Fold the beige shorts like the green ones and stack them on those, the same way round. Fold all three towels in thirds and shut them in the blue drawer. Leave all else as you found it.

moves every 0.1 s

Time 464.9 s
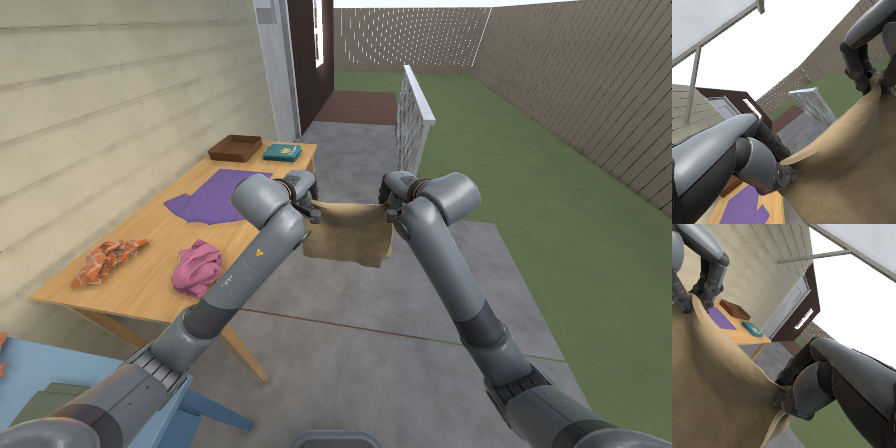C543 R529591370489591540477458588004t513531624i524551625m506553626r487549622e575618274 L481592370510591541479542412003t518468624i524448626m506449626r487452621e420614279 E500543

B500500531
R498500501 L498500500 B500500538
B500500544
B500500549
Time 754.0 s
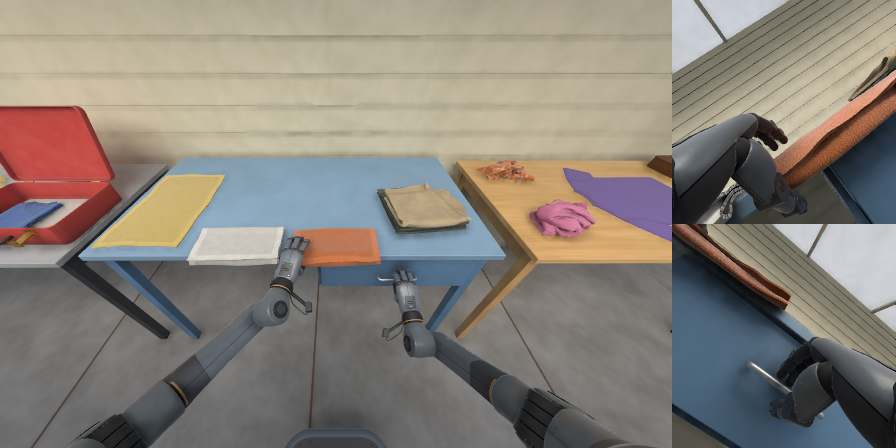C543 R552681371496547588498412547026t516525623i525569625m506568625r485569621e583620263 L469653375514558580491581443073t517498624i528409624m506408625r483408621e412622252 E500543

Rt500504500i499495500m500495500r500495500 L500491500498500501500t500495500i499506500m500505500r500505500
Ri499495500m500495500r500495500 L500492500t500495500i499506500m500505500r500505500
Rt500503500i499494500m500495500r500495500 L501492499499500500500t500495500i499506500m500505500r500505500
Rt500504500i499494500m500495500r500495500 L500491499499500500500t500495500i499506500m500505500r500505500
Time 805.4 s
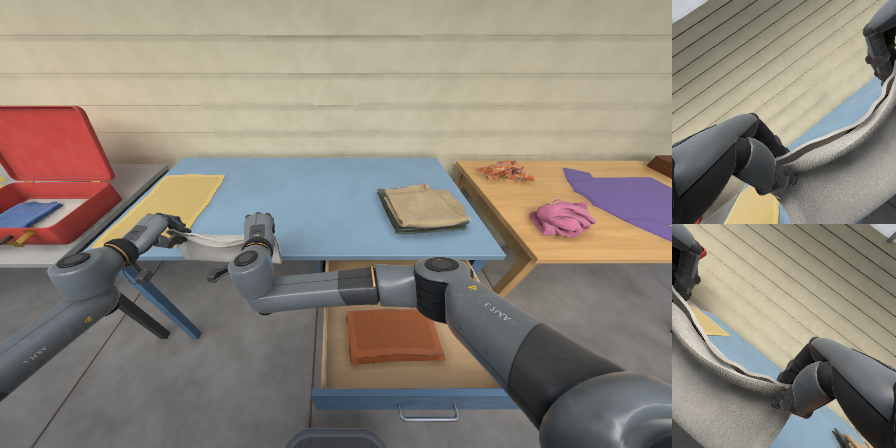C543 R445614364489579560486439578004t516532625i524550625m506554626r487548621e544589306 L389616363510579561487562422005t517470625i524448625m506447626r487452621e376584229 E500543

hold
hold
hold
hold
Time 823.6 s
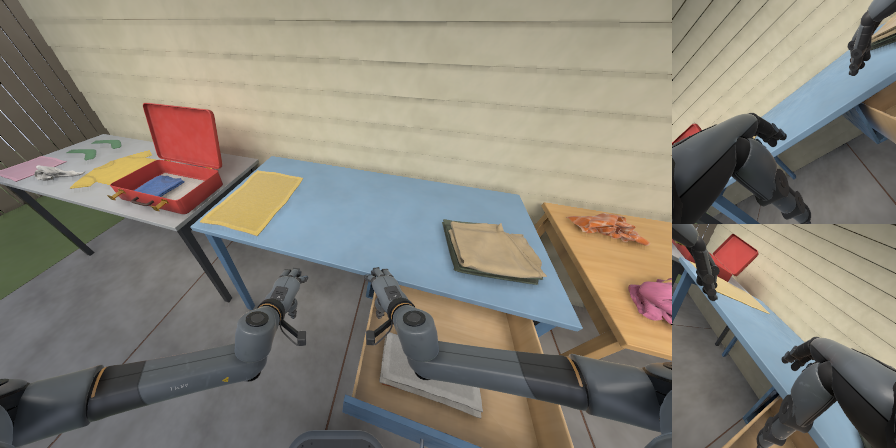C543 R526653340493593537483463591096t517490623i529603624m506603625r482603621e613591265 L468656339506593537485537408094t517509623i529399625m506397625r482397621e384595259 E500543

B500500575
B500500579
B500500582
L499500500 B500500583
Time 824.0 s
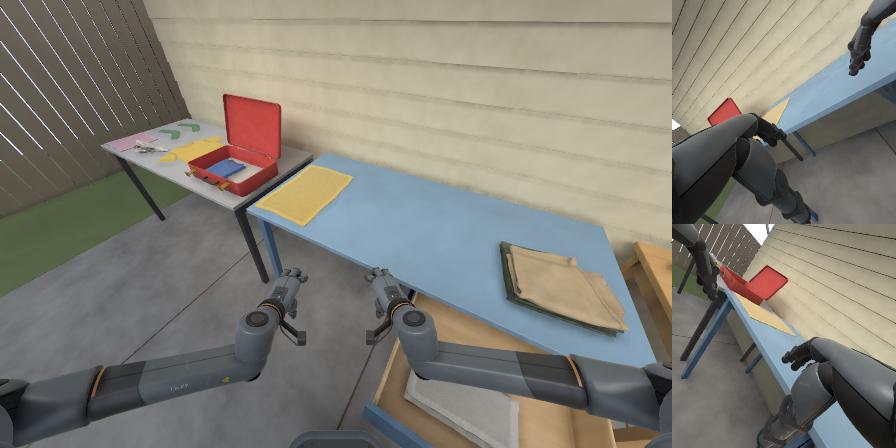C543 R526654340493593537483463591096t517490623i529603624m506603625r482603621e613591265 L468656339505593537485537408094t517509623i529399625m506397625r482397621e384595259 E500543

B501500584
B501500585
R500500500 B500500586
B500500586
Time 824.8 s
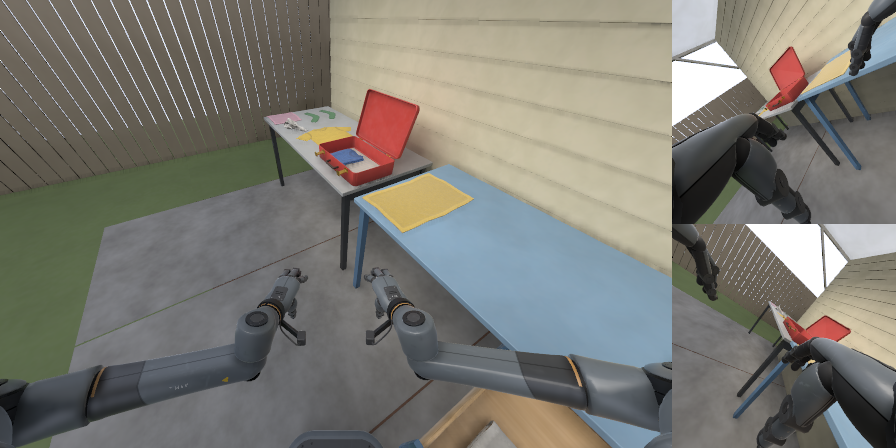C543 R526654340493593537482463591096t517490623i529603624m506603625r482603621e613591266 L468656339506593537485537408094t517509623i529399625m506397625r482397621e384595259 E500543

B500500574
B500500571
B500500566
B500500560
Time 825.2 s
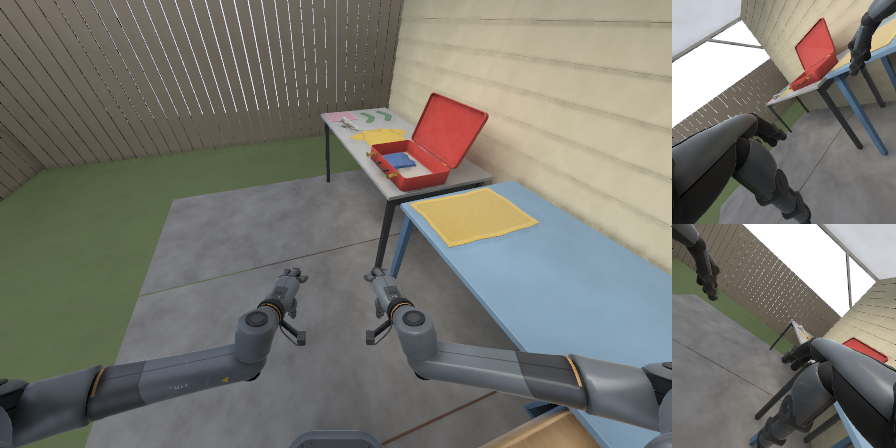C543 R526654340493593537482463591096t517490623i529603624m506603625r482603621e613591266 L468656339506593537485537408094t517509623i529399625m506397625r482397621e384595259 E500543

B500500554
B500500549
L501500500 B500500544
B500500537
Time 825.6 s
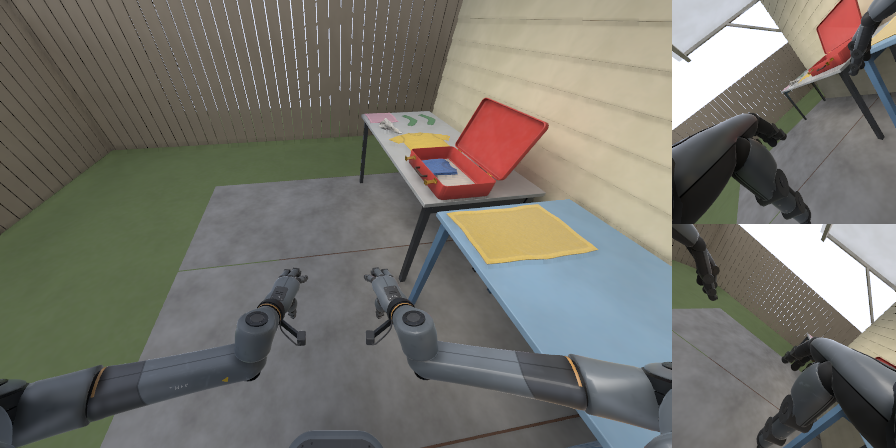C543 R526654340493593537482463591096t517490623i529603624m506603625r482603621e613591266 L468656339506593537485537408094t517509623i529399625m506397625r482397621e384595259 E500543

R501500499 B500500531
L501499500 B500500524
B500500517
R501500500 L502500500 B500500509
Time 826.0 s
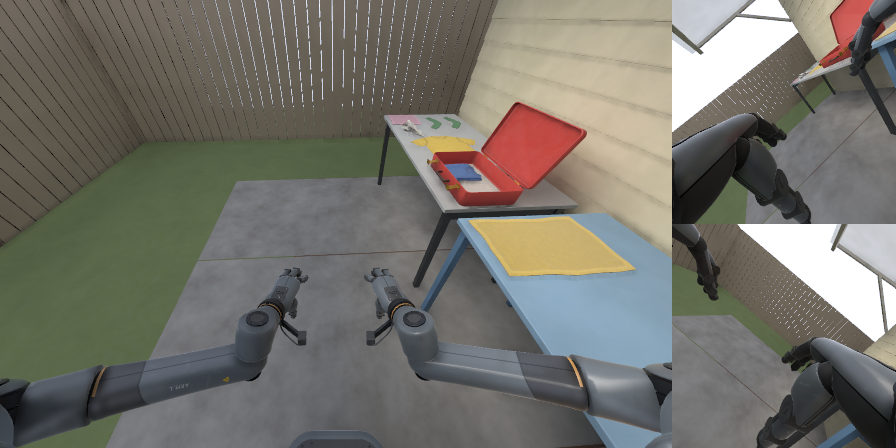C543 R526654340493593537482463591096t517490623i529603624m506603625r482603621e613591265 L468655339506593537485537408094t517509623i529399625m506397625r482397621e385595259 E500543

L501500500
hold
hold
hold
hold
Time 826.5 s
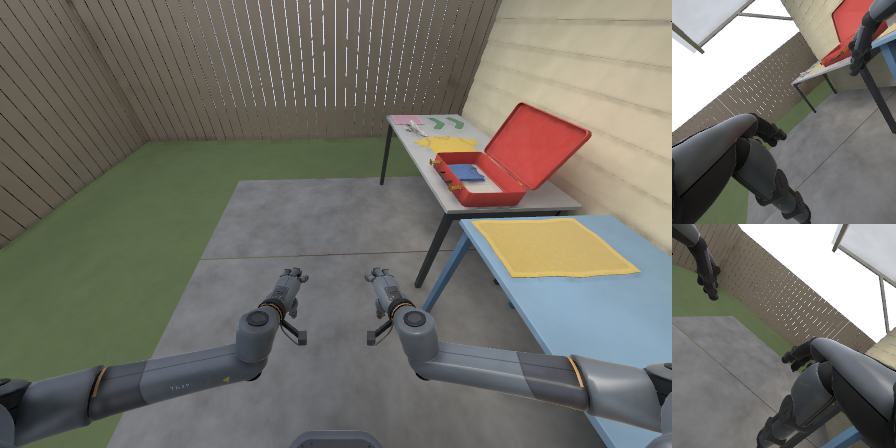C543 R526654340493593537483462591096t517490623i529603624m506603625r482603621e613591265 L468655339506593537485537408094t517509623i529399625m506397625r482397621e385595259 E500543

B502500500
B508500500
B515500500
B522500500
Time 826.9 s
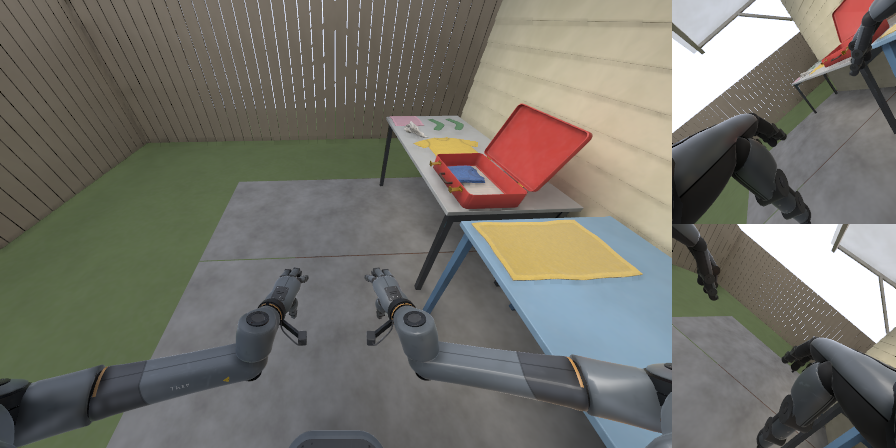C543 R526653340493593537483462591096t517490623i529603624m506603625r482603621e613591265 L468655339505593537485537409094t517509623i529399625m506397625r482397621e385595259 E500543

B529500501
B535500501
B542500501
B547500500
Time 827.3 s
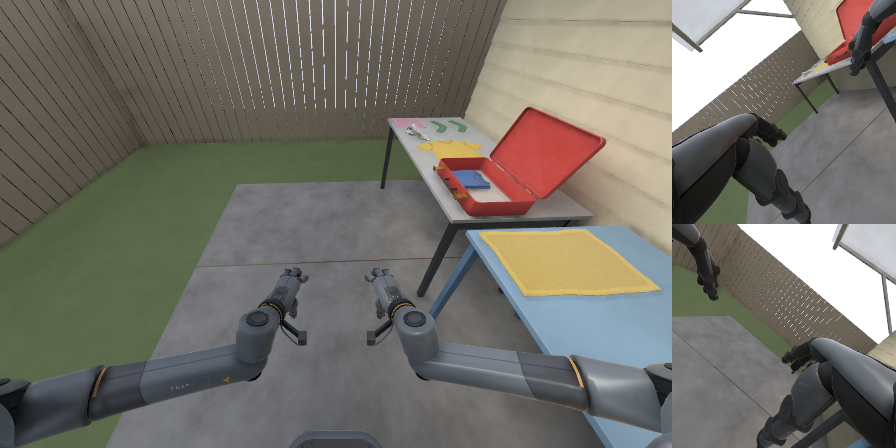C543 R526653340493593537483462591096t517490623i529603624m506603625r482603621e613591263 L468655339505593537485537408094t517509623i529399625m506397625r482397621e385595257 E500543

B552500500
B558500500
B561500500
B565500499
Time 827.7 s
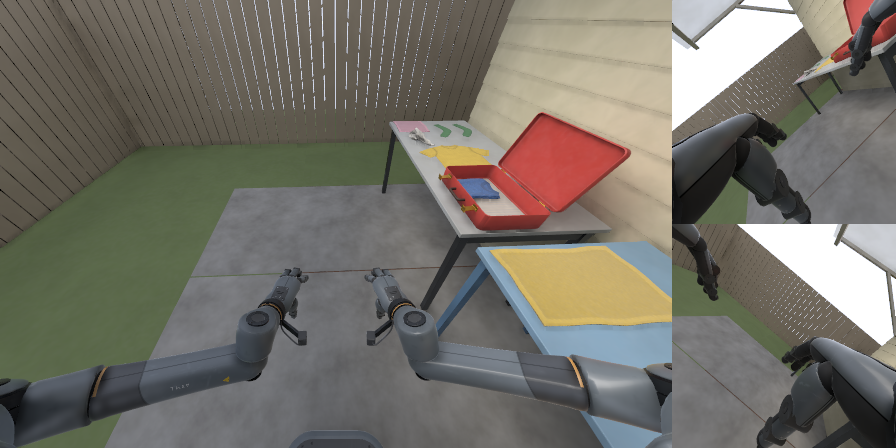C543 R526654340493593537483462591096t517490623i529603624m506603625r482603621e613591262 L468655339505593537485537408094t517509623i529399625m506397625r482397621e385595256 E500543

B568500499
B570500499
B571500500
B572500500
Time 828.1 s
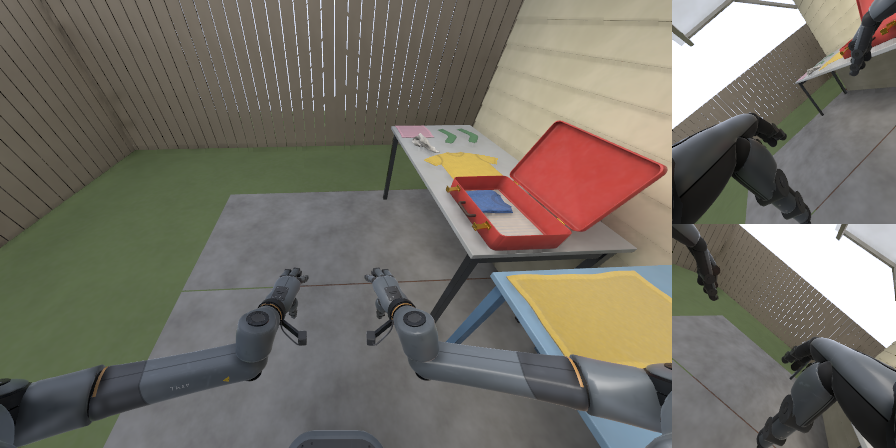C543 R526654340493593537483462591096t517490623i529603624m506603625r482603621e613591261 L468655339505593537485537408094t517509623i529399625m506397625r482397621e385595256 E500543

B572500500
B571500499
B570500499
B568500499
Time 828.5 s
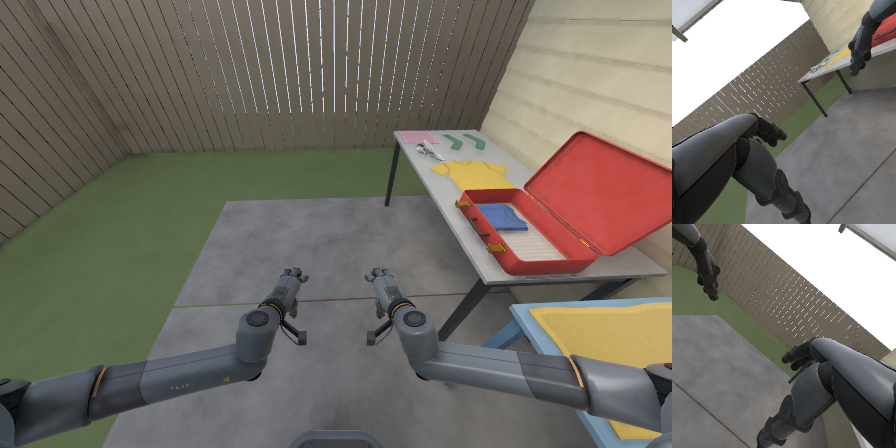C543 R526654340493593537482463591096t517490623i529603624m506603625r482603621e613591261 L468656339506593537485537408094t517509623i529399625m506397625r482397621e385595255 E500543

B565500500
B561500500
B557500500
B553500499
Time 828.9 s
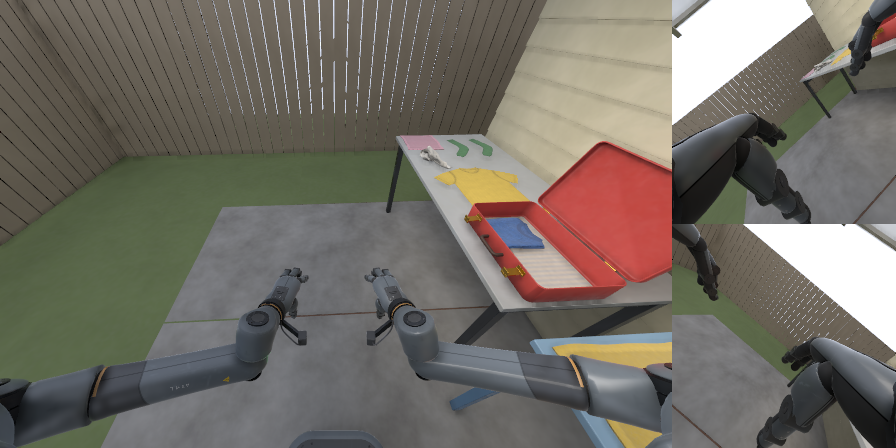C543 R526654340493593537482463591096t517490623i529603624m506603625r482603621e613591262 L468656339506593537485537408094t517509623i529399625m506397625r482397621e385595256 E500543

B549500500
B541500500
B536500500
B530500500
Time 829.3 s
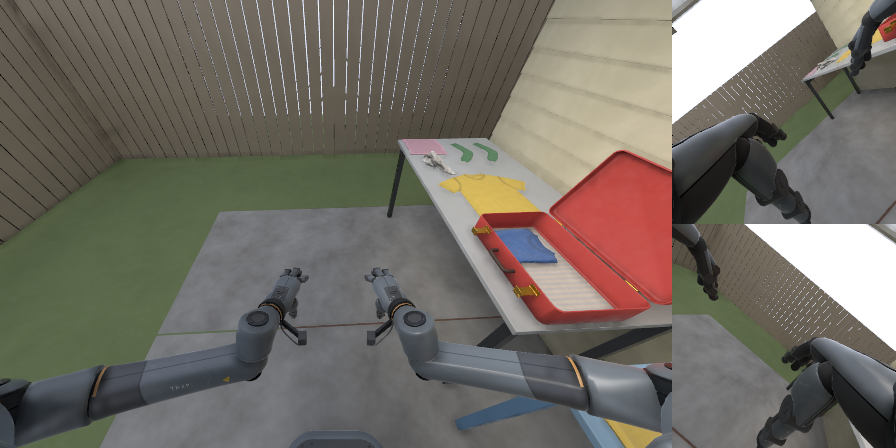C543 R526654339493593537482463591096t517490623i529603624m506603625r482603621e613591263 L468656339505593537485537408094t517509623i529399625m506397625r482397621e385595257 E500543

B523500500
B516500500
B508500500
B503500498
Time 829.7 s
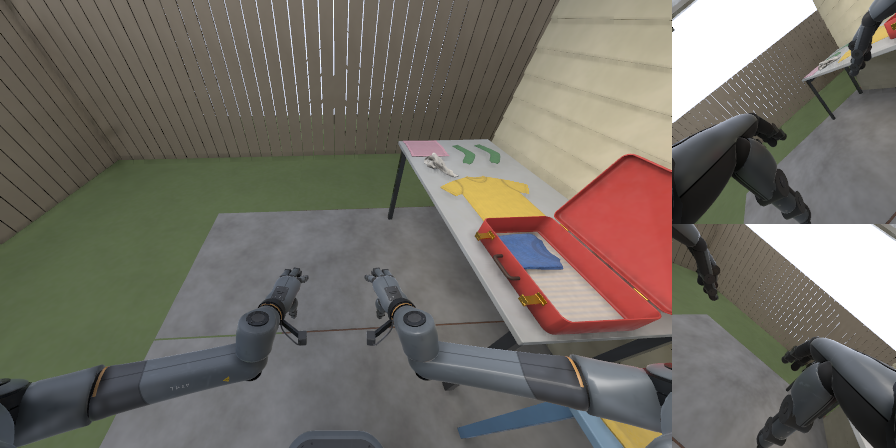C543 R526654339493593536482463591096t517490623i529603624m506603625r482603621e613591264 L468656339505593536485537408094t517509623i529399625m506397625r482397621e385595259 E500543

B501500494
B501500487
B503500479
R501501501 B504500472
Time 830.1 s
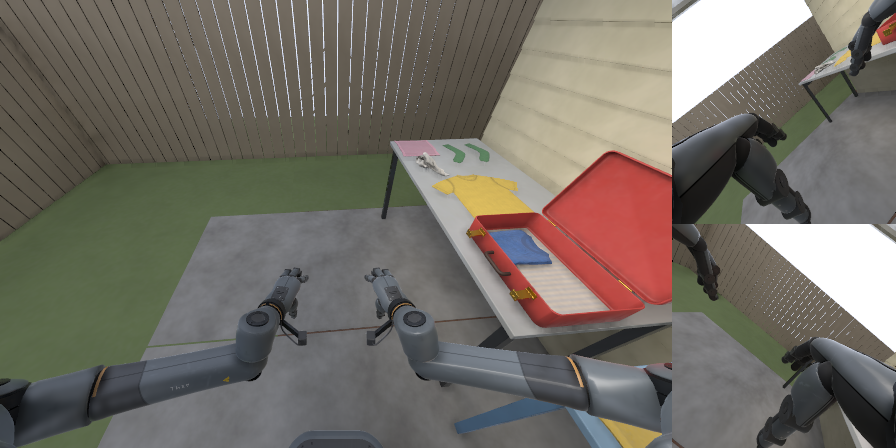C543 R527654340493593537482462591096t517490623i529603624m506603625r482603621e613591267 L468655339506593537485537408094t517509623i529399625m506397625r482397621e384595258 E500543

L501500501 B505500466
L501500500 B506500460
R501499499 B508500454
L501500500 B508499448
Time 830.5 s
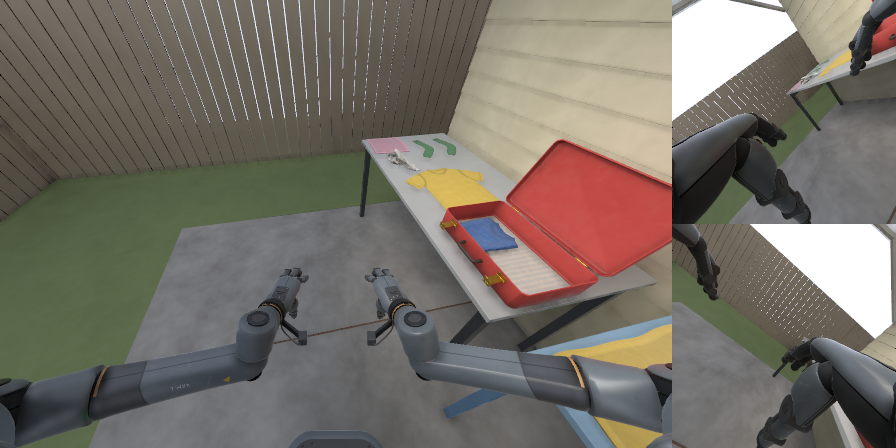C543 R527653340493593537482462591096t517490623i529603624m506603625r482603621e613591267 L469655339506593537485537408094t517509623i529399625m506397625r482397621e384596257 E500543

B509499442
B510499438
B511499434
B511499430
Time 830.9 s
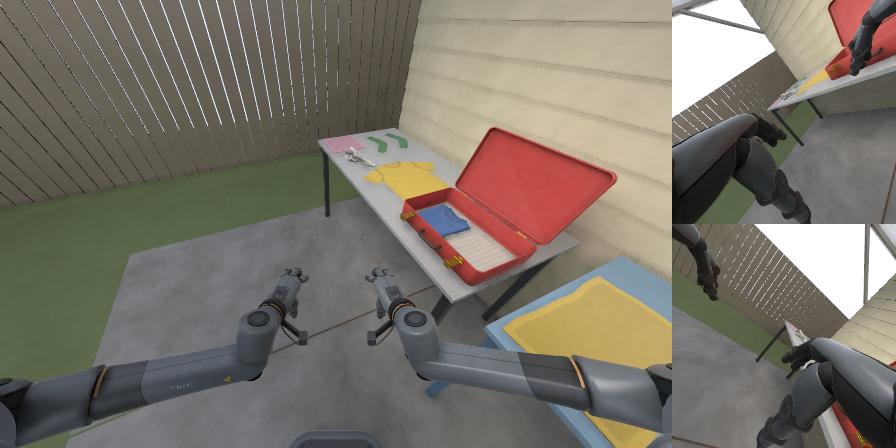C543 R527654340493593537482463591096t517490623i529603624m506603625r482603621e612591268 L469656339506593537485537408094t517509623i529399625m506397625r482397621e384596256 E500543

B512499426
L501500500 B512499422
R501500500 B513499419
B513499417
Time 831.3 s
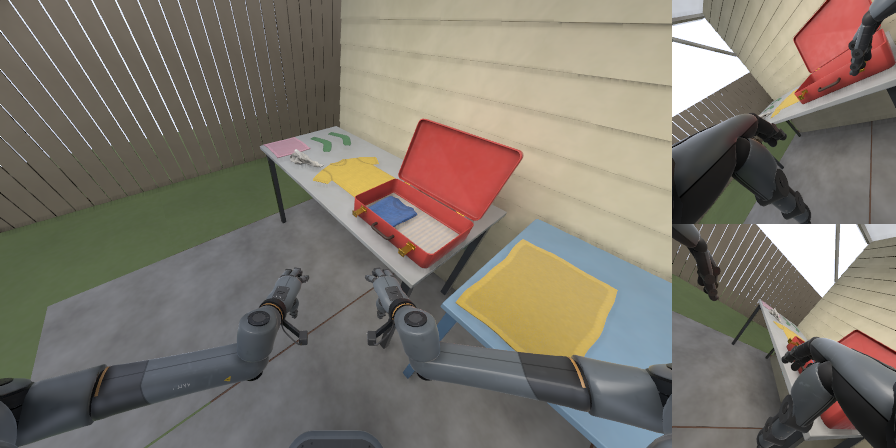C543 R527654340493593537482463591096t517490623i529603624m506603625r482603621e612591268 L469656339506593537485537408094t517509623i529399625m506397625r482397621e384596255 E500543

B513499417
B513499416
B514499416
B514499415
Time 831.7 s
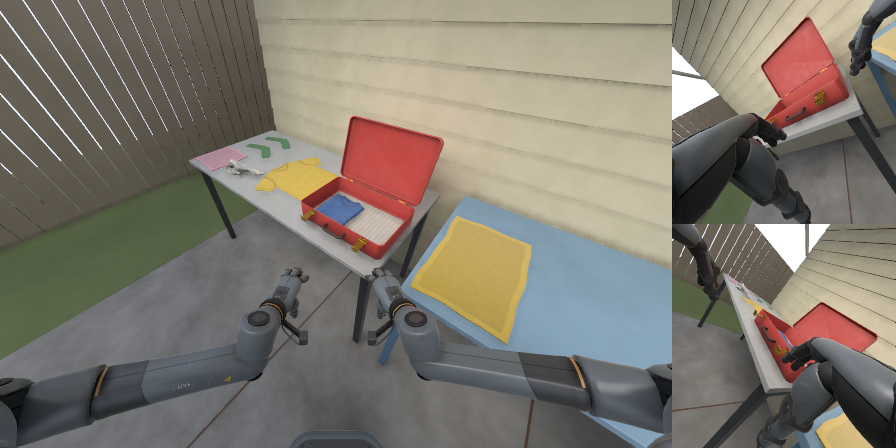C543 R527654340493593537482462591096t517490623i529603624m506603625r482603621e612591268 L469656339506593537485537408094t517509623i529399625m506397625r482397621e384596255 E500543

B513499417
B513499418
B512499421
B512499424
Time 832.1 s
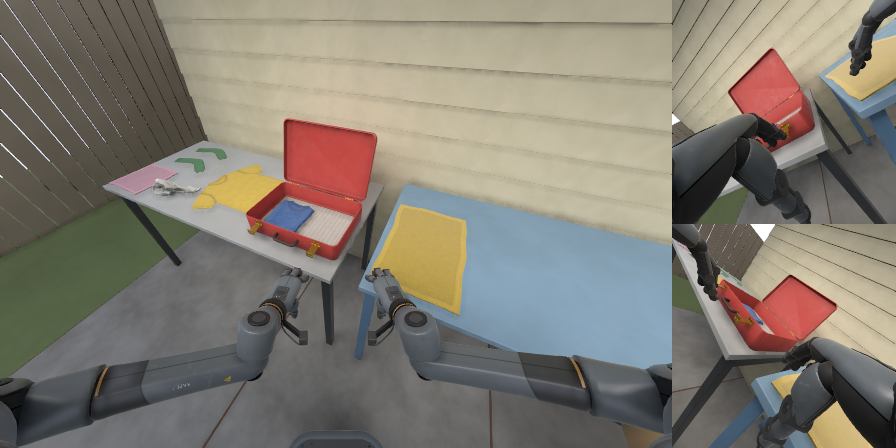C543 R527654340493593537482463591096t517490623i529603624m506603625r482603621e612591267 L469656339505593537485537408094t517509623i529399625m506397625r482397621e384596256 E500543

B512499426
B511499430
B510499435
B510499439
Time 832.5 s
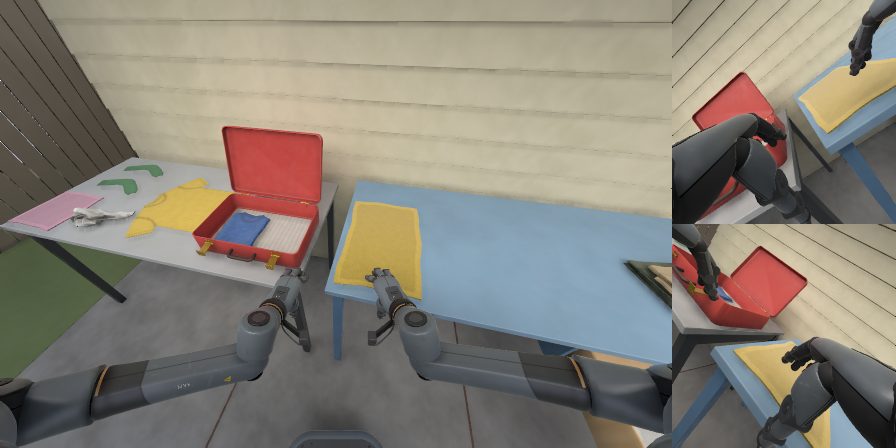C543 R527654340493593537482463591096t517490623i529603624m506603625r482603621e612591267 L469656339505593537485537408094t517509623i529399625m506397625r482397621e384596256 E500543

B509499444
B508499450
R499500500 B507499456
L499499500 B506499462
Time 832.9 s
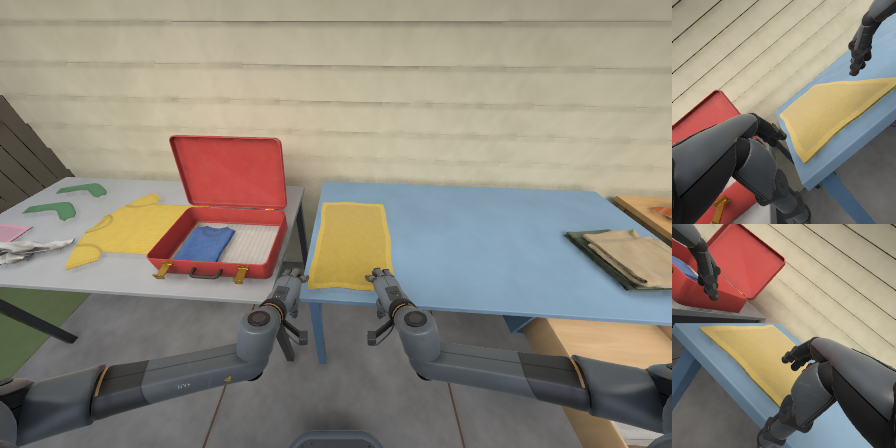C543 R527654340492593537482463591096t517490623i529603624m506603625r482603621e613591266 L469656339505593537485537408094t517509623i529399625m506397625r482397621e384596258 E500543

B505499469
L499500499 B504499475
L499500499 B503499482
R498499500 B502499489
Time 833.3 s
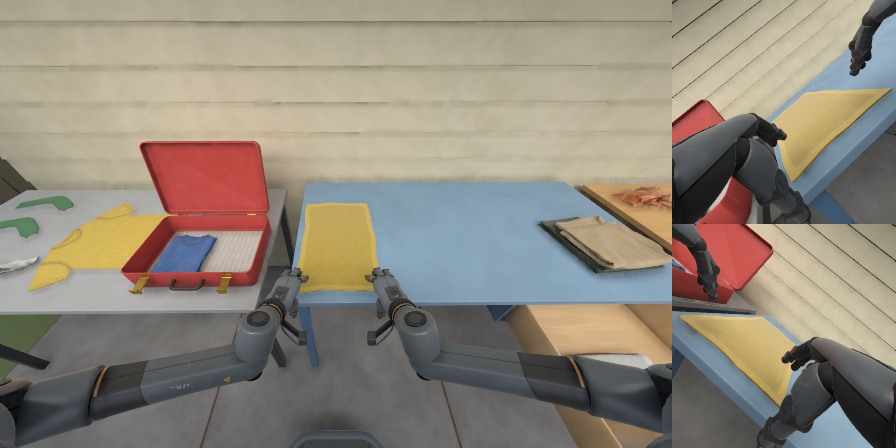C543 R527654340493593537483463591096t517490623i529603624m506603625r482603621e613591265 L468655339505593537485537408094t517509623i529399625m506397625r482397621e385596259 E500543

hold
L499500500
R500500499
hold
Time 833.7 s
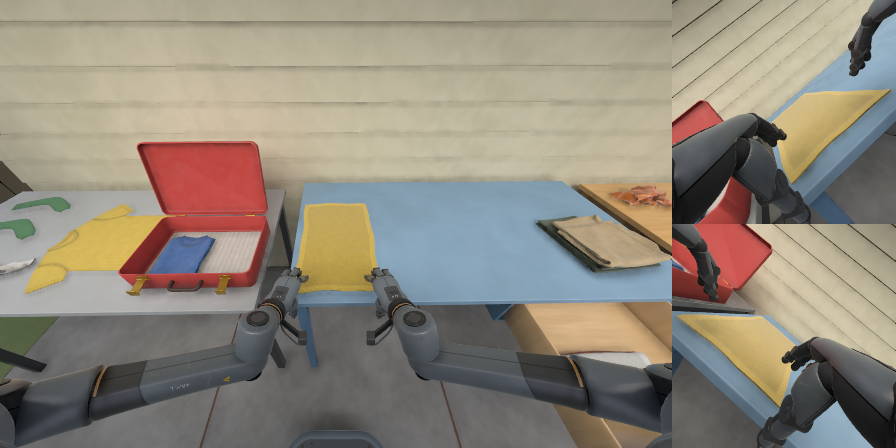C543 R526654340493593537482462591096t517490623i529603624m506603625r482603621e613591265 L468655339506593537485537408094t517509623i529399625m506397625r482397621e385595260 E500543

hold
hold
R501504504502500500500 L500504502502500500500 B500500500
R502509507505500501500 L501510503505500499500
R504516511508500502500 L502516504508499498500
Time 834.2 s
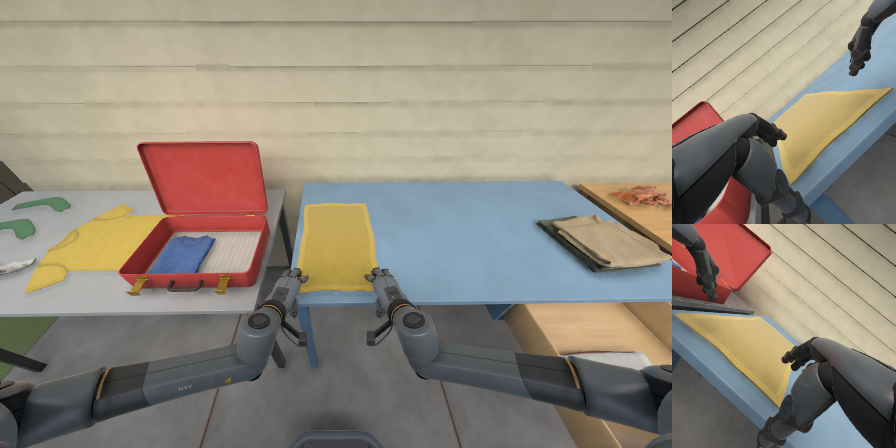C543 R527655341492591540483459590096t517490623i529603624m506603625r482603621e613593265 L469657340506591540485540410094t517509623i529399625m506397625r482397621e386597259 E500543

R505521513510500502500 L502521505510499498500
R504524512511499502500 L501524507511499498500
R502525511511499502500 L501526507511499497500e513516498
R501526510509500502500 L500527507509500498500
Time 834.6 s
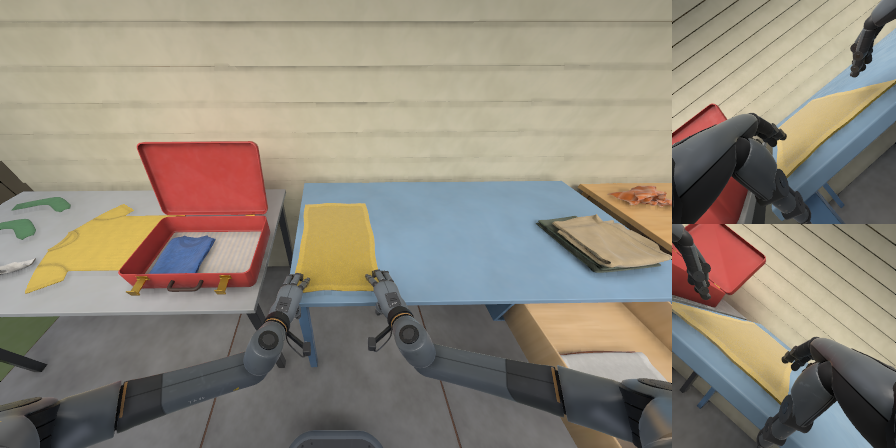C543 R528665347489584554483445582096t517490623i529603625m506603625r482603621e608600263 L469667343508584554488555417094t517509623i529399625m506397625r482397621e391605256 E500543

R500526509506500501500e486513505 L500526507507500499500
R500521506504500501500e489509506 L500520506504500499500
R500514504503500501500 L500515504503500499500
R500507501 L500508502
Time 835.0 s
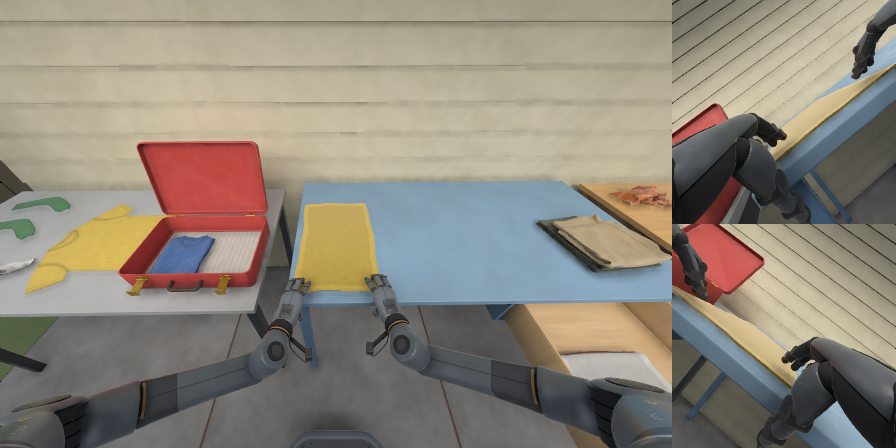C543 R528674350488579560485439578096t517490623i529603625m506603625r482603621e603605264 L469676346509579561488561422094t517509623i529399625m506397625r482397621e396609257 E500543

hold
hold
R500502500 L499501500
R500503500 L499503500
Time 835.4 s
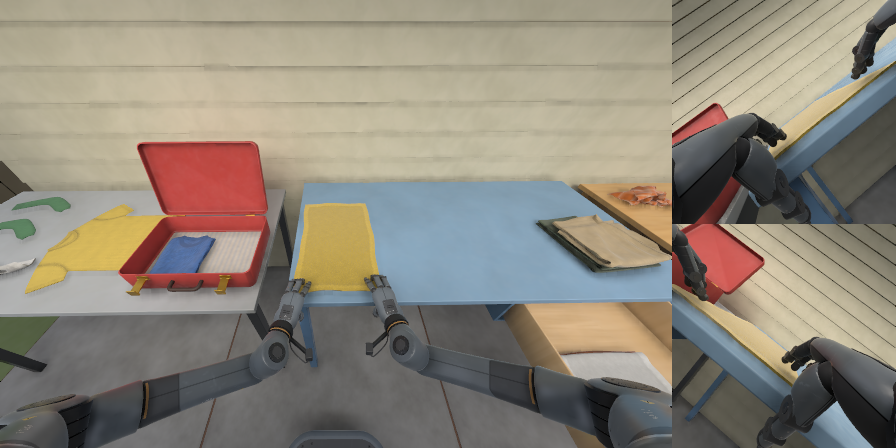C543 R528675351488579560485439578096t517490623i529603625m506603625r482603621e603605264 L469677346509579561489562422094t517509623i529399625m506397625r482397621e396610258 E500543

R500503500 L500503500
R500503500 L501503500
R500504499 L500503500
R500503499 L500503500
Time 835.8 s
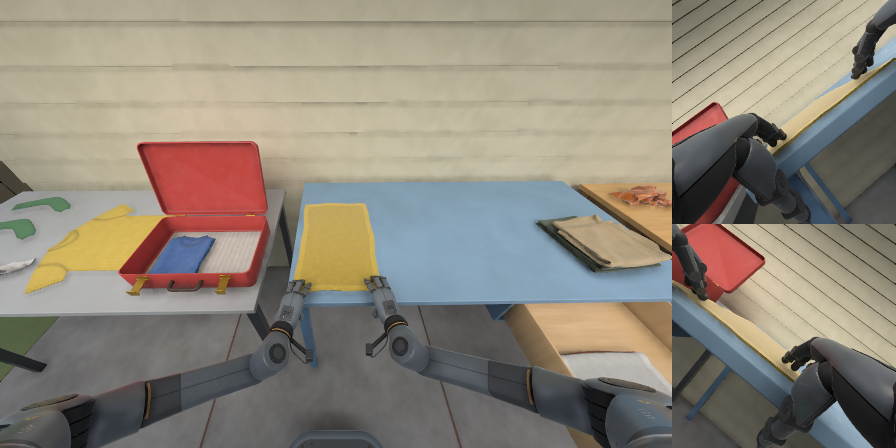C543 R528676350488579560485439578096t517490623i529603625m506603625r482603621e602606264 L469678346509579561489562422094t517509623i529399625m506397625r482397621e397610258 E500543

R500502500 L500502500
hold
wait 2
L500500500
R500501500 L500501500
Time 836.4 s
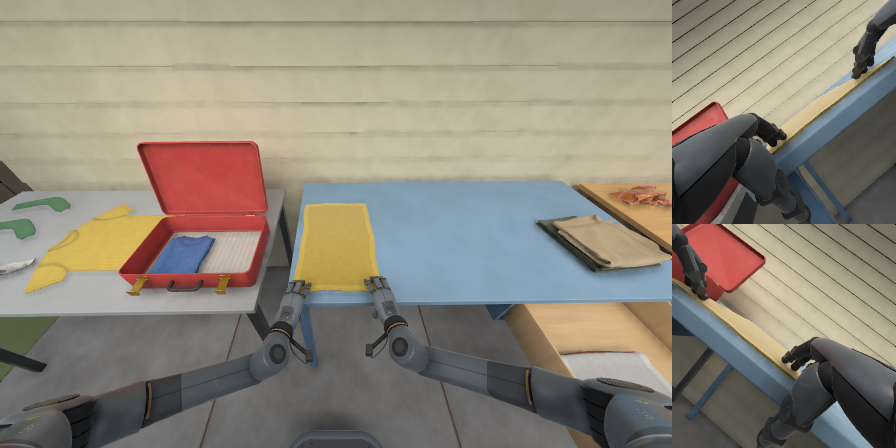C543 R528677351488579560485439578096t517490623i529603625m506603625r482603621e602606264 L469679346509579561489562422094t517509623i529399625m506397625r482397621e397610258 E500543

hold
R500502500 L500502500
R500502500 L500502500
L500502500
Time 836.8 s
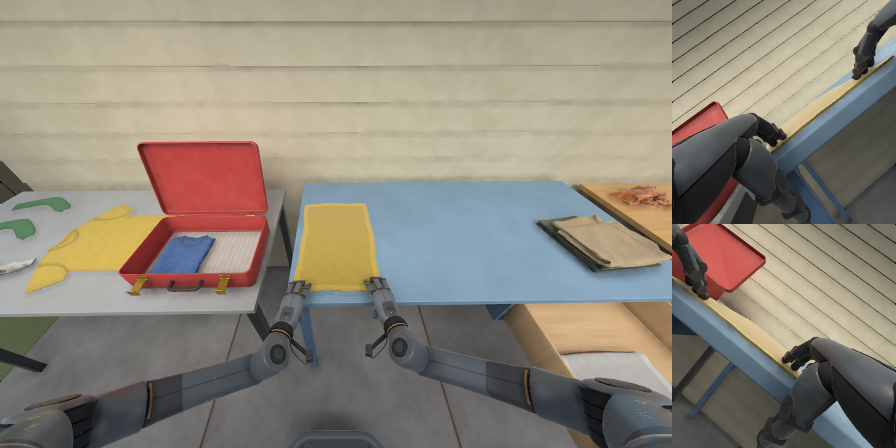C543 R528678351488579560485439578096t517490623i529603624m506603625r482603621e601606265 L469680346509579561489562422095t517509623i529398625m506397625r482397621e398610258 E500543

R500502500 L500502500
L500503500i500498499
R500502500
R500502500 L500503500
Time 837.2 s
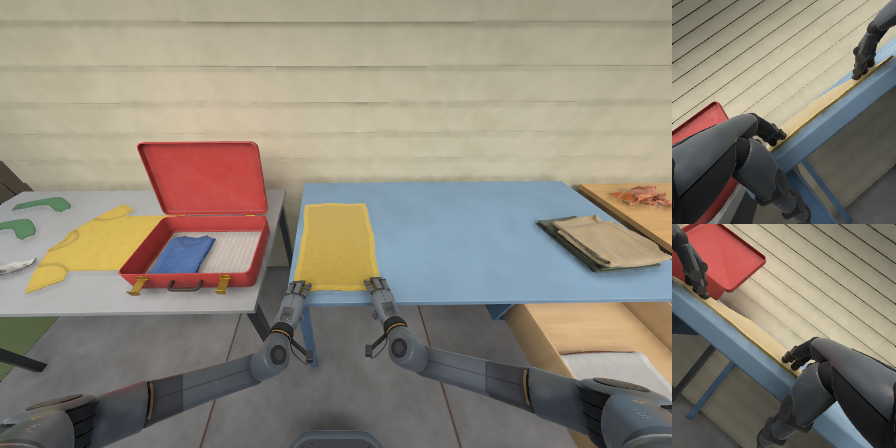C543 R528678351488579560485439577096t517490623i529603624m506603625r482603621e601607265 L469680346509578562489562423095t517509623i529398625m506396624r482397621e398611258 E500543

R500500500 L500500500500500500500
hold
Ri500499500
hold
